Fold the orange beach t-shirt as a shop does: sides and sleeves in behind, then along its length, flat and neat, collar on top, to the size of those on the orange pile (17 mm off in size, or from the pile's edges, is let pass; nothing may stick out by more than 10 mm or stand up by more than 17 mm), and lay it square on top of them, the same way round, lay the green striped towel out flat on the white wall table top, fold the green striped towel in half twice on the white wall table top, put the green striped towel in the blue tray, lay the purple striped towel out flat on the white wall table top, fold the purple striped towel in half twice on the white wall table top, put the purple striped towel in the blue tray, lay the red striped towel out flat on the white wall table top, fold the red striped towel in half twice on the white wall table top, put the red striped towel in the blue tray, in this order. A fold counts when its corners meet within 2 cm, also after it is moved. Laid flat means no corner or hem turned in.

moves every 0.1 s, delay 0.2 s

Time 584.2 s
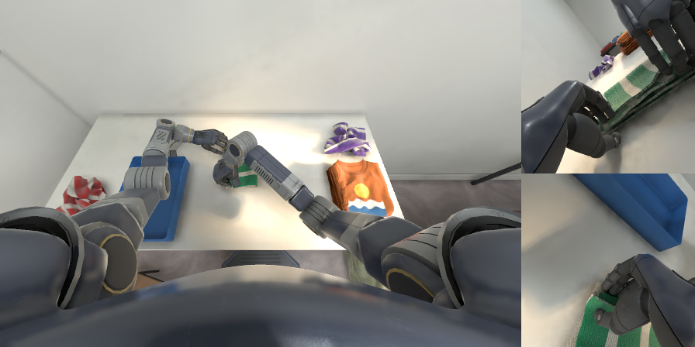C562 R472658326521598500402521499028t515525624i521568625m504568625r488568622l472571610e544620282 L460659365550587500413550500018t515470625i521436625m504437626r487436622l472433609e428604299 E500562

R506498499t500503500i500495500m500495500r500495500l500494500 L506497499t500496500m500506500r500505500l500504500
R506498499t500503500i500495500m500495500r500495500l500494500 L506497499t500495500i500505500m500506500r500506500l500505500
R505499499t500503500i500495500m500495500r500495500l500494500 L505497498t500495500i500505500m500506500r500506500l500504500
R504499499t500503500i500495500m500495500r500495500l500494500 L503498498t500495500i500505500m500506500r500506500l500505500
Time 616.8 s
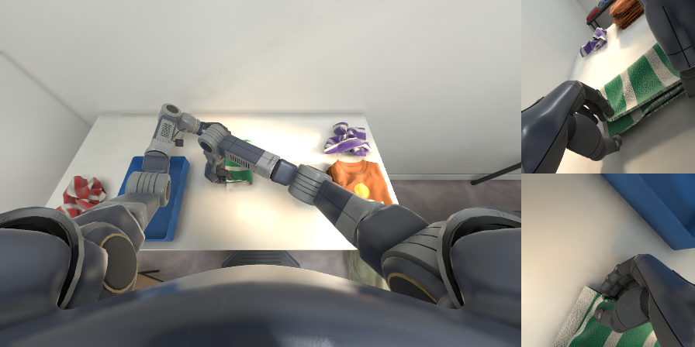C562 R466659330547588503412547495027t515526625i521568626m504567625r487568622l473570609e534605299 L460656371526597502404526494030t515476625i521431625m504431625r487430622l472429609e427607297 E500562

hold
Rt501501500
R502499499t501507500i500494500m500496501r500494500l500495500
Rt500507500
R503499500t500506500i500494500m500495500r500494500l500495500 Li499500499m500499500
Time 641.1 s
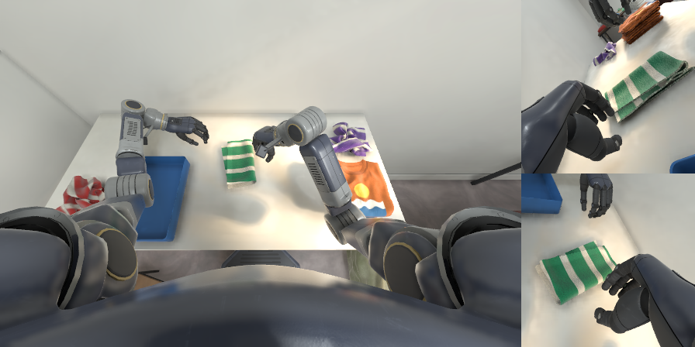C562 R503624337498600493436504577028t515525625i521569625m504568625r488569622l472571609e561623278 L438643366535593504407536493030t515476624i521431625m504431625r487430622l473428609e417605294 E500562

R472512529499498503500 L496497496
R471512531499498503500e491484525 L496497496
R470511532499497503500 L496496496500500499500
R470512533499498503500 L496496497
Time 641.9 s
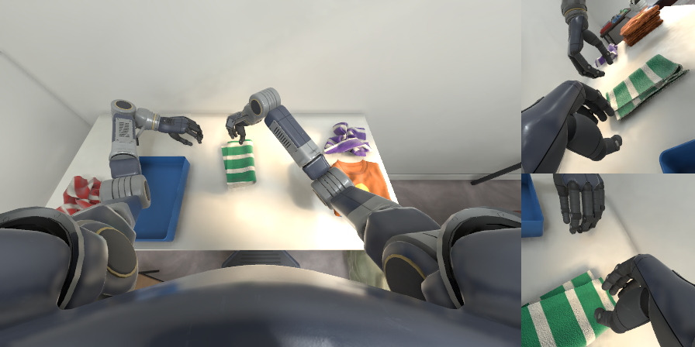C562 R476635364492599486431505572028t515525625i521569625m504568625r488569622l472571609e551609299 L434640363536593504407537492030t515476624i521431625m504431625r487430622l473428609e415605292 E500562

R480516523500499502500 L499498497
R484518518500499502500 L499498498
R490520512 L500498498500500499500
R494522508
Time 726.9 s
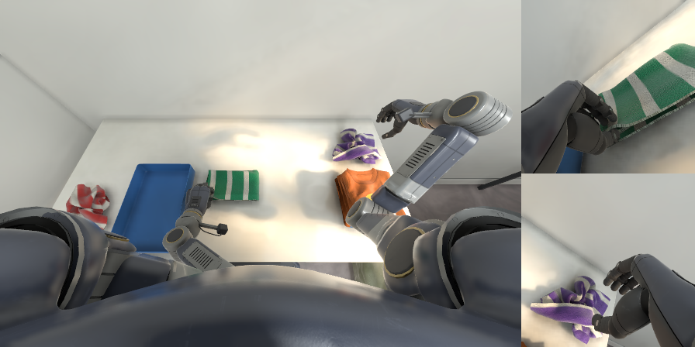C562 R602607353500599514501486599047t515516624i521577626m504577625r488578622l473580609e575619281 L453657312500591541500541409018t515469625i521437627m504435626r487434623l471434610e510594231 E500562

hold
Ll501499500
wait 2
L499499499
L499498498
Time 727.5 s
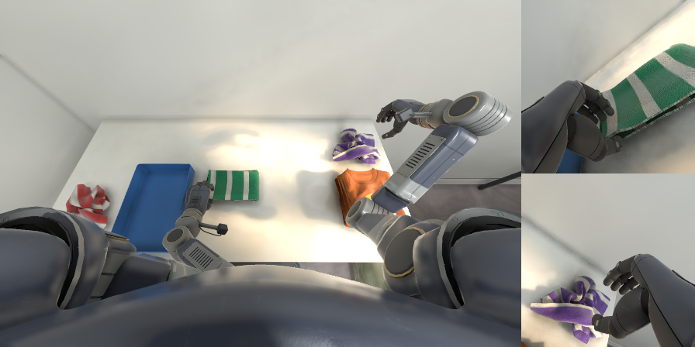C562 R602607353500599514501486599047t515516624i521577626m504577625r488578622l473580609e575619281 L453657312500591541500541409033t515477624i521429626m504430625r488429622l473427609e510594231 E500562

L499498496
L499497495
L499497494
L499496493e503495501
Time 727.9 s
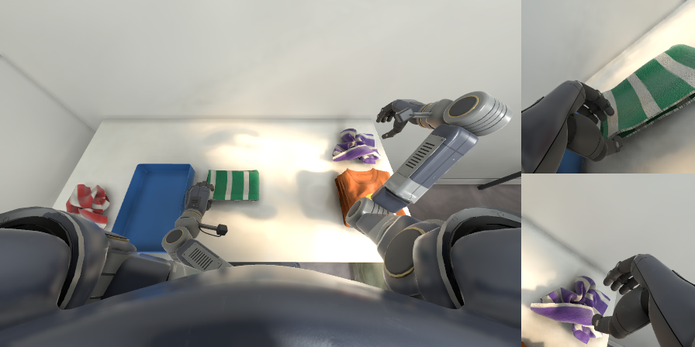C562 R602607353500599514501486599047t515516624i521577626m504577625r488578622l473580609e575619281 L453656311500591541499541409033t515477624i521429626m504430625r488429622l473427609e510594230 E500562

L499496492
L499495491
L499495491
L499494491
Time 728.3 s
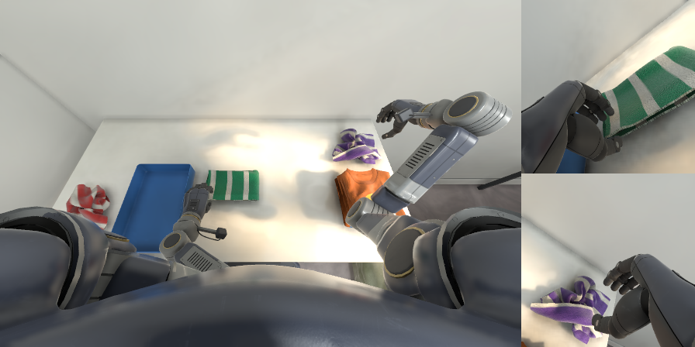C562 R602607353500599514501486599047t515516624i521577626m504577625r488578622l473580609e575619280 L453655308500591541500541409033t515477624i521429626m504430625r488429622l473427609e511592230 E500562

L499494491
L500496494
L499498497
hold
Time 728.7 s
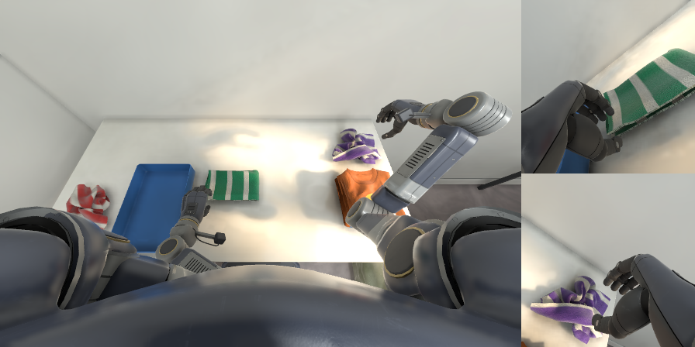C562 R602607353500599514501486599047t515516624i521577626m504577625r488578622l473580609e575619280 L453652305500591541500541409033t515477624i521429626m504430625r488429622l473427609e512590228 E500562

hold
L499498501500503500500t500504500i500496500m500496500r500496500l500496500
L499496503499506500500t500508500i500491500m500491500r500491500l500492500
L498494505498510500500t500508500l500492500
L498492506498513500500e484525501
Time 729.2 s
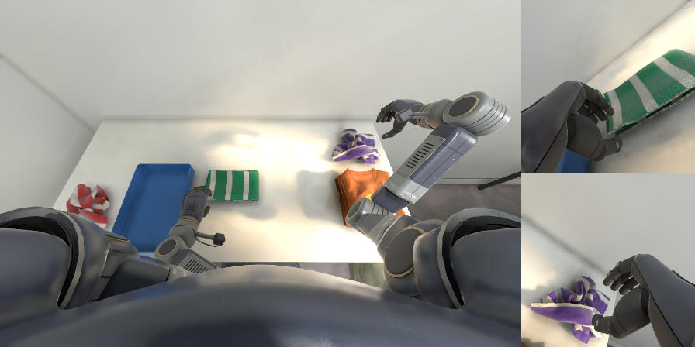C562 R602607353500599514501486599047t515516624i521577626m504577625r488578622l473580609e575619280 L453652305501591541498541409034t515478624i521428626m504429625r488428622l473426609e511590227 E500562

L498491507497515500500e481529508
L498491508497517501500e476533508
L497492508497517501500
L497493508497517500500
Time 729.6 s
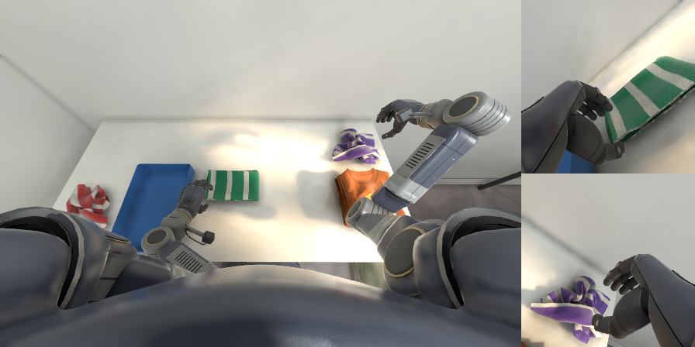C562 R602607353500599514501486599047t515516624i521577626m504577625r488578622l473580609e575619281 L453648308508593536481537409050t515486624i521421626m504421625r488420622l473418609e505600228 E500562

L498494508498518500500
L498496508498518501500
L498497509498517501500
L498499509498517501500
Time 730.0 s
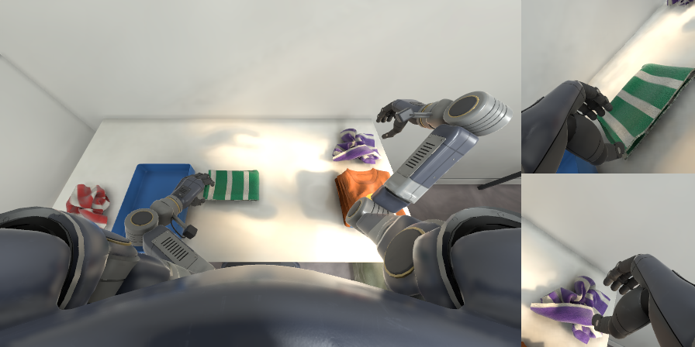C562 R602607353500599514501486599047t515516624i521577626m504577625r488578622l473580609e575619281 L452645311515594529457533416050t515486624i521420626m504421625r488420622l473418609e489615230 E500562

L498500508498518501500
L498500508499518502500
L497500509499517502500
L497500509499517501500
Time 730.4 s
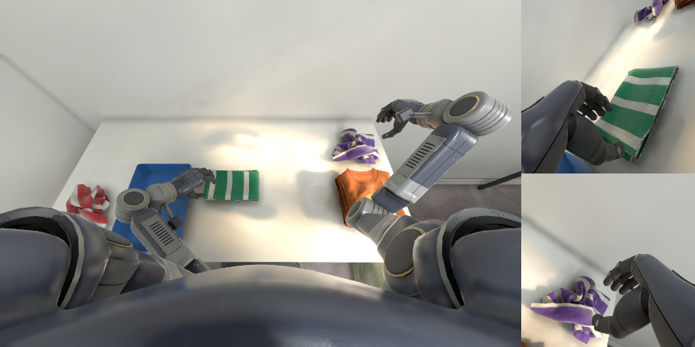C562 R602607353500599514501486599047t515516624i521577626m504577625r488578622l473580609e575619280 L452645315520596521435529430050t515486624i521420626m504421625r488420622l473418609e471625235 E500562

L498501508499518501500
L498501508499518501500
L498501508500517501500
L498502507500517501500
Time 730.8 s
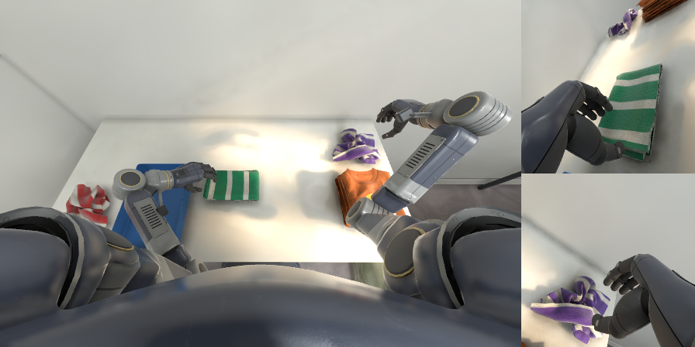C562 R602607353500599514501486599047t515516624i521577626m504577625r488578622l473580609e576619280 L451645319522597514418526449050t515486624i521420626m504421625r488420622l473418609e454629242 E500562

L498504507500517501500e467497516
L498506507500517501500
L498509506500516501500
L499511505500515500500
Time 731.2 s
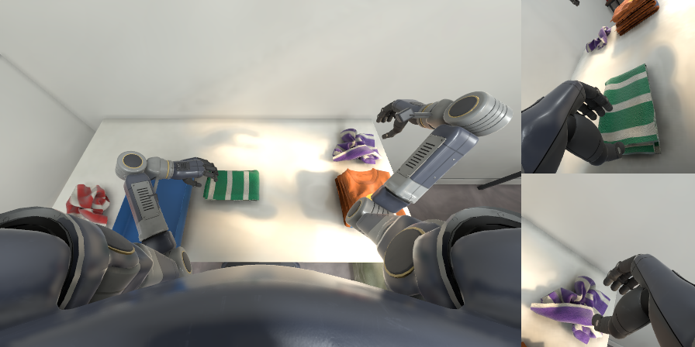C562 R602607353500599514501486599047t515516624i521577626m504577625r488578622l473580609e575619280 L451646322523597507407524473050t515486624i521420626m504421625r488420622l473418609e440629250 E500562

L499510503500511500500
L500507502500507500500
L500503500501504500500
hold
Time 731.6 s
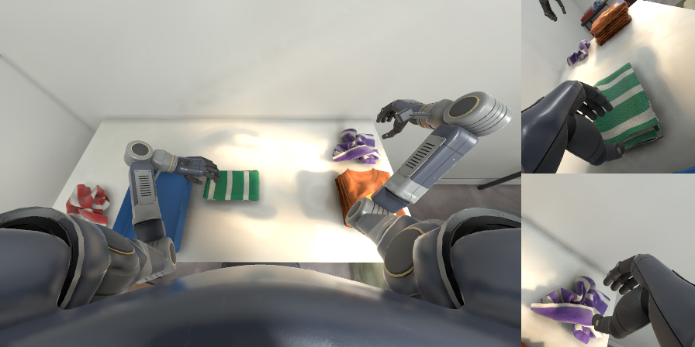C562 R602607352500599514501486599047t515516624i521577626m504577625r488578622l473580609e576619280 L450651324523597501403523493050t515486624i521420626m504421625r488420622l473418609e431627256 E500562

hold
hold
L500502500
L500504500
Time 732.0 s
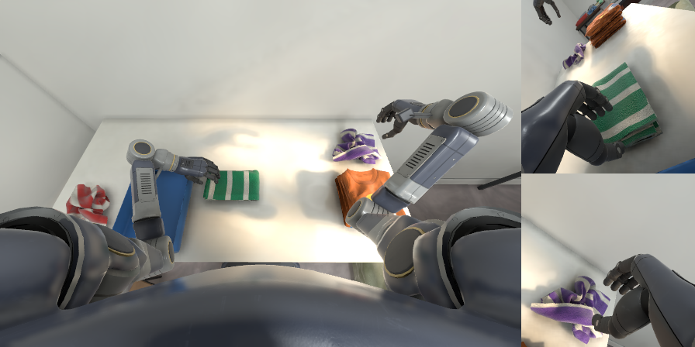C562 R602607352500599514501486599047t515516624i521577626m504577625r488578622l473580609e576619280 L450652325523597501403523497050t515486624i521420626m504421625r488420622l473418609e430627257 E500562

L499506499
L499508499
L499510499
L499511499
